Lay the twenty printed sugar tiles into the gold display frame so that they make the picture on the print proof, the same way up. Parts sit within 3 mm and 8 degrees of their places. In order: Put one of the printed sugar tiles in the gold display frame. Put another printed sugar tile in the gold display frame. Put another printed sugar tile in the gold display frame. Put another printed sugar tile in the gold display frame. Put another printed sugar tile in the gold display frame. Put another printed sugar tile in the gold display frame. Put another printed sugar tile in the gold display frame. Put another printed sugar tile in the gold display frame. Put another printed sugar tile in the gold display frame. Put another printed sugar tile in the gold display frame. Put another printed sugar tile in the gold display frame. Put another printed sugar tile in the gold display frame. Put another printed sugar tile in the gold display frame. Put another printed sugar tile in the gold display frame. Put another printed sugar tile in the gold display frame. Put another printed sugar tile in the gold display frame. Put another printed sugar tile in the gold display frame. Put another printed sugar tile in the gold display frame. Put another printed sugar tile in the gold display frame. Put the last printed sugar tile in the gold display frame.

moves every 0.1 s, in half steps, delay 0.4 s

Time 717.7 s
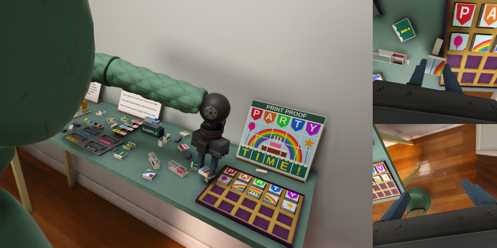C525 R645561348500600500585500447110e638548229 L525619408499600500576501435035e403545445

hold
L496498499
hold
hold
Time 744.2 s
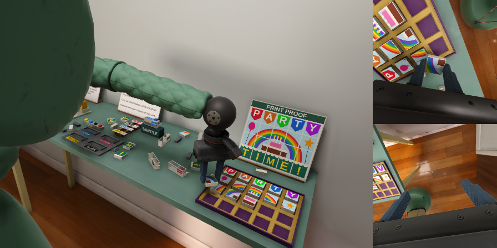C525 R645561348500600500585500447110e638548229 L526618396500600500403500475035e409550446

L576502468501540498500e588514482
L575500470501540498500e587514480
L571502471501540498500e583518479
L566502473501542498500e576518479
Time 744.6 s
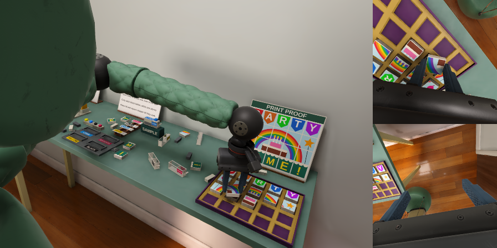C525 R645561348500600500585500447110e638547229 L542621390499600500400499504035e427552445

L552502477500542500500e563516481
L537500485500538500500
L520500492499524497500
hold
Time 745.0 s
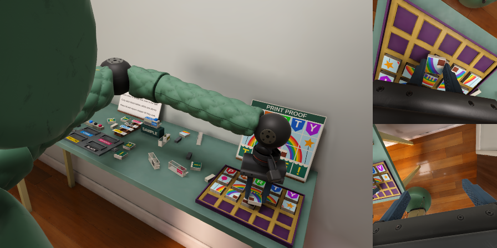C525 R645561348500600500585500447110e638547229 L558622384500600500406500533035e444554441

hold
hold
L496514499
L496530499
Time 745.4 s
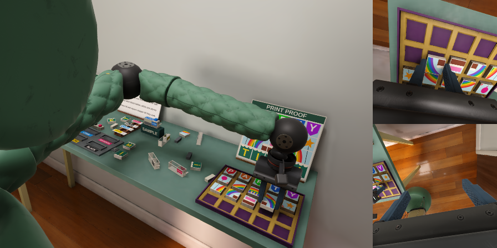C525 R645561348500600500585500447110e638547229 L565623381500600500415500553035e453556438

L498530499
L498516499502500501510
L498504499500500500504
L496498499500500500500
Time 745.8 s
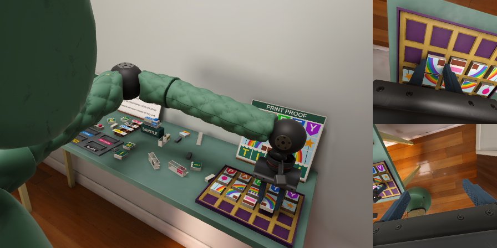C525 R645561348500600500585500447110e638547229 L565626381500600500415500553035e452558438

hold
hold
L498498499
hold
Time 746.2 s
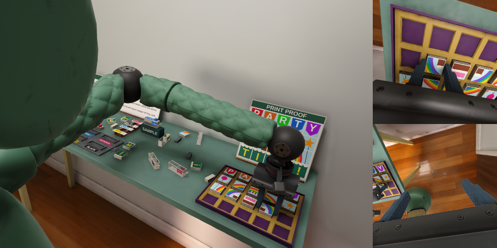C525 R645561348500600500585500447110e638547229 L565628381500600500415500553045e453559438

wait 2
L498470499
L495448503500498500500e501476496
L484452522500490500500
L472480548500480500508
L459492575500472500500
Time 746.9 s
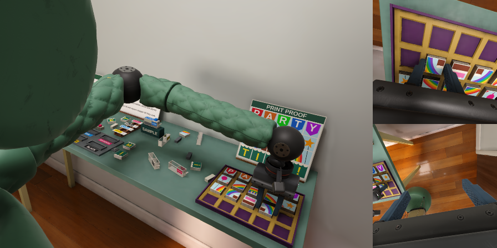C525 R645561348500600500585500447110e638547229 L565628381500600500415500553039e453559438

L449492593500468500500e429504523
L444492600500466500500e425502522
L445492598500468500500e429504519
L444490600500468500500e432506516
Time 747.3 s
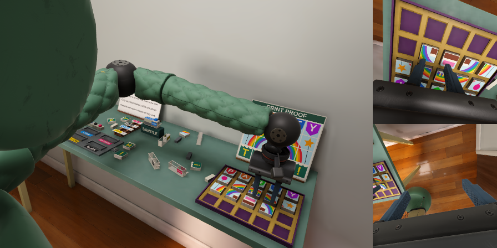C525 R645561348500600500585500447110e638547229 L560621390500600500409500542047e445555441

L444488600500466500500e435506512
L446492596502468501500e436504510
L445494598502468501500e442508509
L444494600500468500500e445512507
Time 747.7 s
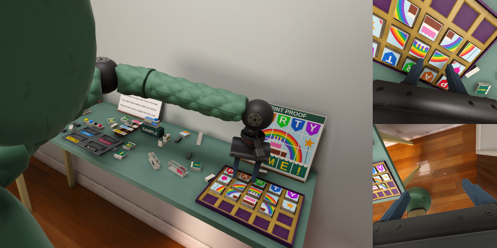C525 R645561348500600500585500447110e638547229 L551620408500600500403500523047e432555444

L444496602500466500500e446510505
L445498598500468500500e453508503
L445498598502468501500e455508502
L444498600502466501500e460510501
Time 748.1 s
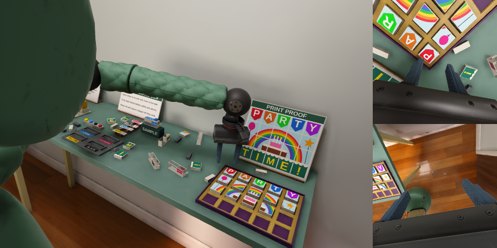C525 R645561348500600500585500447110e638547229 L540619428500600500400500499047e417554447

L446498596500468500500e464512501
L444500600500468500500e464516501
L444502600500468500500e468514500
L445502598502468501500e475512500
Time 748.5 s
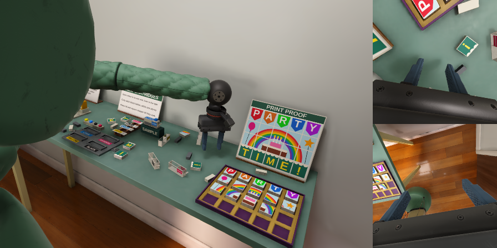C525 R645561348500600500585500447110e638548229 L529619449500600500403500476047e403555447

L445502598502466501500e479512499
L449502591502468501500e487514500
L451502585500468500500e494508500
L461500569500468500500
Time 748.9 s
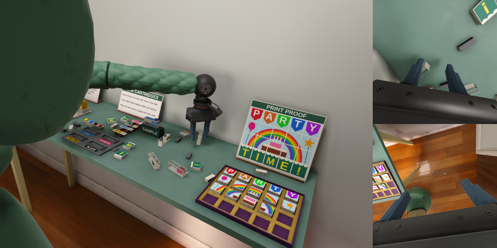C525 R645561348500600500585500447110e638548229 L518620469500600499411500454047e394557447

L471500549503470499500
L483498526502480501500
L493498508500492500500
hold
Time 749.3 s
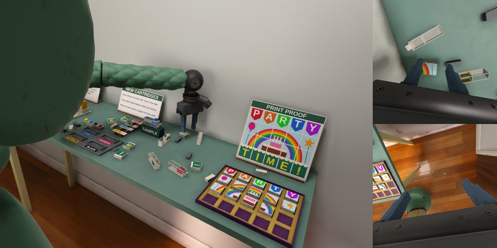C525 R645561348500600500585500447110e638548229 L508621488500600499424499435047e388558447

hold
L496522499
L496544499
L496546499
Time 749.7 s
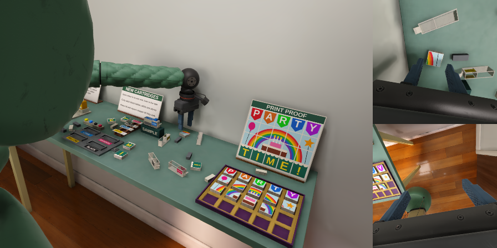C525 R645561348500600500585500447110e638548229 L506621493500600500432500427047e387558447

L498528499500500500484
L498510499
hold
hold
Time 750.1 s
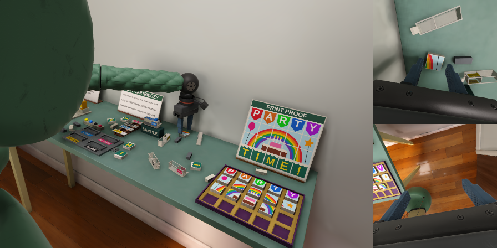C525 R645561348500600500585500447110e638548229 L505627493500600500432500427047e387561447

hold
hold
L498496499500500500495
L498492499
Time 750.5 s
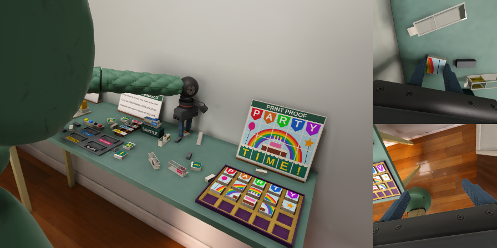C525 R645561348500600500585500447110e638548229 L505629493500600500432500427035e387563447

L498484499
L498464499e513488500
L499448496501498498500e513480500
L510450476500488500500e517480499
L524466451500476500500e523490501
L543480426500468500500e533494502
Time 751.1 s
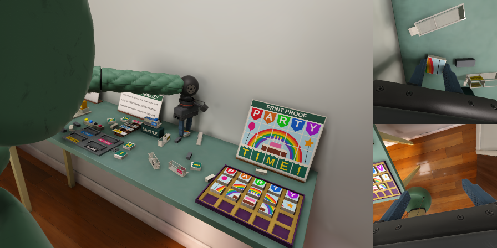C525 R645561348500600500585500447110e638548229 L505628493500600500432499427035e387562447

L552488412500464500500e541492503
L557492403500462500500e547494503
L556492400500460500500e554492503
L555494402498460499500e558492502
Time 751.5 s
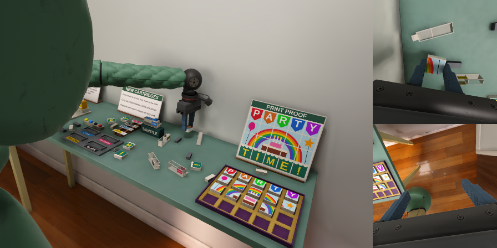C525 R645561348500600500585500447110e638548229 L510619484500600500443500418035e389557447

L554494404498462499500e556494502
L555494402498462499500e561496501
L555494402500462500500e566490498
L554496404500462500500e568492497
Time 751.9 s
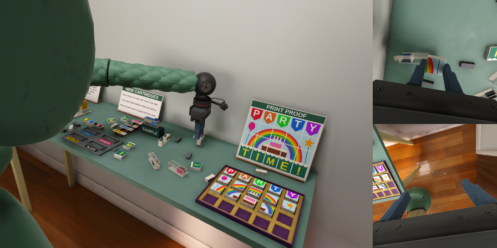C525 R645561348500600500585500447110e638548229 L521618467500600501465501406035e394554447

L556496400500460500500e575492495
L554496404498462499500e571492494
L554496404498462499500
L555498402498462499500
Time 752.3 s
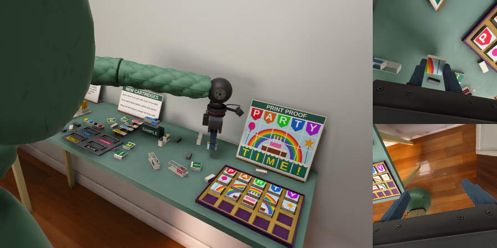C525 R645561348500600500585500447110e638548229 L533618447500600501491501400035e404551447

L555500402500462500500
L556510400500460500500e587500484
L555518402500460500500e588496481
L555516402500462500500
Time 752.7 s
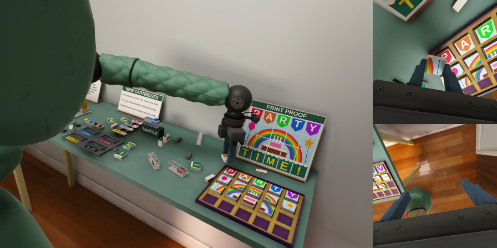C525 R645561348500600500585500447110e638548229 L544618427500600500519500402035e418548445

L555506402501462498500
L554502404499462497500e590498470
L554502406498462499500
L553500408500460500500
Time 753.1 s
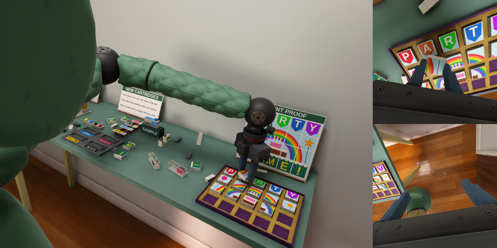C525 R645561348500600500585500447110e638548229 L556621407499600500545501411035e434546442

L549500415500462500500
L538500430501462498500
L527500450501464498500
L513498473500476500500e533500483
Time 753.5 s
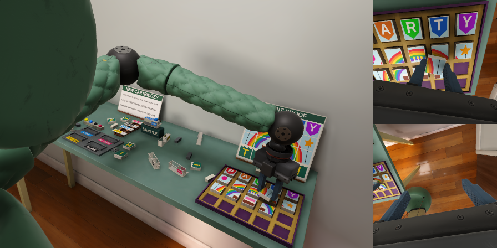C525 R645561348500600500585500447110e638548229 L568622388499600500567500426035e451544436

L503498490498490499500
hold
hold
L497514497
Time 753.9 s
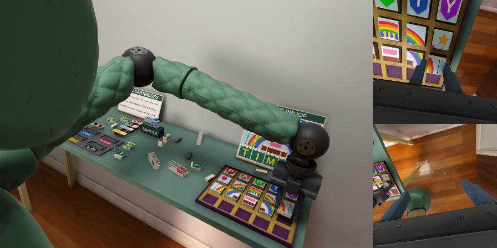C525 R645561348500600500585500447110e638547229 L576623375500600501584500446035e463543430

L497530497
L499530497
L498516499500500500510
L498504499502500501504
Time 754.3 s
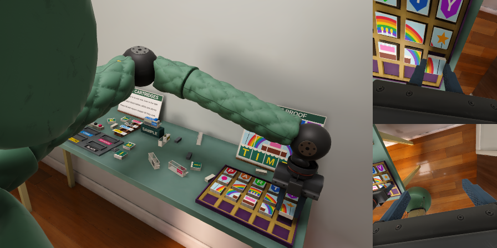C525 R645561348500600500585500447110e638547229 L576623375500600500585500447035e464542430

hold
hold
hold
hold
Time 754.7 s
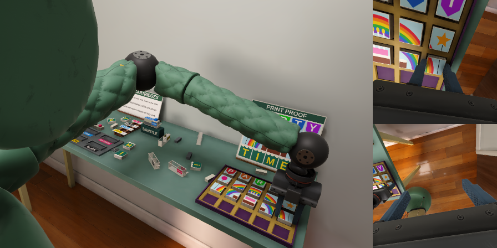C525 R645561348500600500585500447110e638547229 L576628374500600500585500448035e465545430

L498470499
L495448503e497482497
L479450518499508497500e477482507
L458472539498514499508
L438484562500518500500
L425484574500522500500
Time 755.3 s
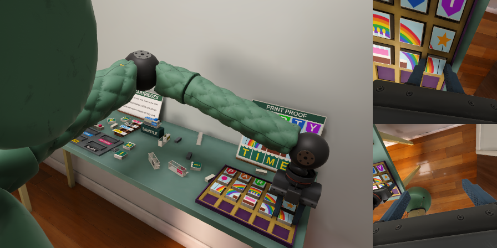C525 R645561348500600500585500447110e638547229 L576627374499600500585501447039e466545430

L419482581500522500500e410506536
L419482579500522500500e410504532
L419480581500522500500e408508529
L419482579500522500500e410512525
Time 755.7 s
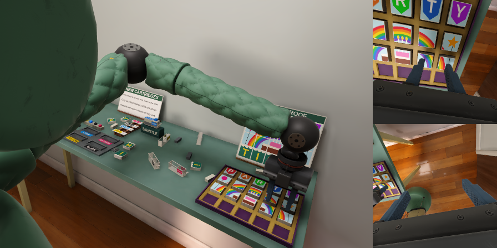C525 R645561348500600500585500447110e638547230 L567620383500600500579500439047e450542436

L419484579500522500500e411514521
L421484581502522501500e412514518
L419484581502522501500e413514514
L419482581500520500500e415514510
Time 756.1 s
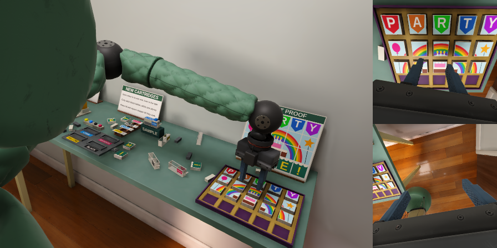C525 R645561348500600500585500447110e638547229 L553617398500600500570500428047e435541441

L418482583500520500500e416512506
L419484581500522500500
L419484581500522500500
L421486580500522500500e425516499
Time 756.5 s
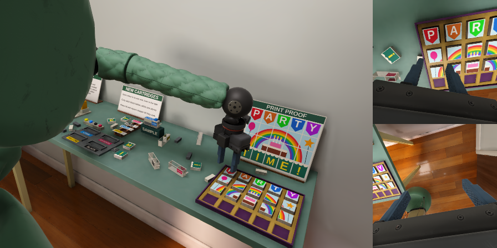C525 R645561348500600500585500447110e638548229 L537614414500600500558500418047e414543444

L421486580502522501500e428512495
L419484581502522501500e428514493
L419484581500522500500e431516492
L419486581500522500500e440514491
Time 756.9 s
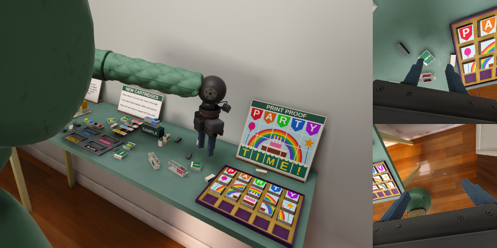C525 R645561348500600500585500447110e638548229 L520611431501600500545499411047e394545445

L419488581500522500500
L419486579502522501500
L419486581502522501500e451512488
L419488581502522501500
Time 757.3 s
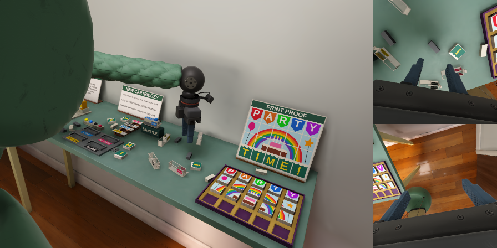C525 R645561348500600500585500447110e638548229 L505609448501600500530500405047e378547443

L418490583500522500500
L419492581500522500500
L419496579500520500500e466512489
L419502579502520501500e471510491
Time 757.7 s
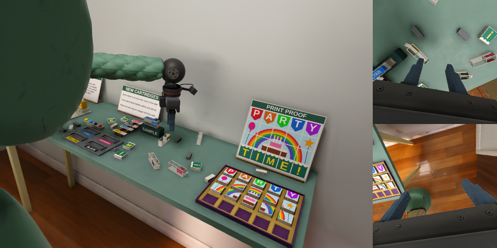C525 R645561348500600500585500447110e638548229 L489607464500600500515500401047e364550440

L416502582502522501500e473512491
L418506583502522501500e477516493
L419518579500522500500e481518494
L422532578500522500500
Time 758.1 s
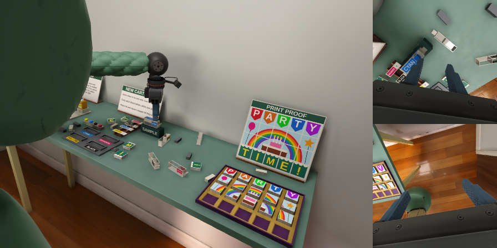C525 R645561348500600500585500447110e638548229 L473605481500600499499499400047e353553437

L425540576502522501500
L425542574502522501500
L429538569502522501500e499518502
L435534563502522501500e503516503
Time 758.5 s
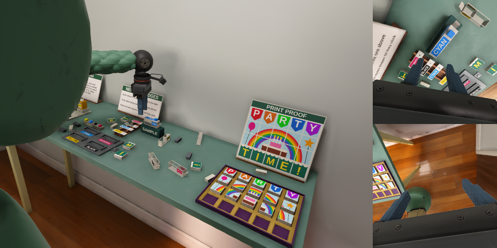C525 R645561348500600500585500447110e638548229 L456608498500600500484500401047e346555434

L448524550502522501500e507512504
L463518536500520500500e511510506
L479508520500512500500
hold
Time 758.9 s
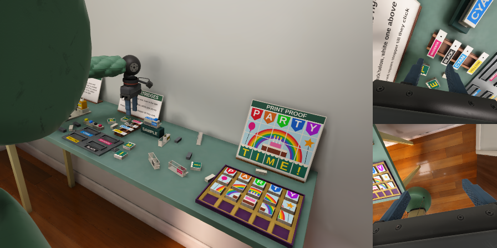C525 R645561348500600500585500447110e638548229 L441616514500600499468500405047e342560433

hold
hold
hold
hold
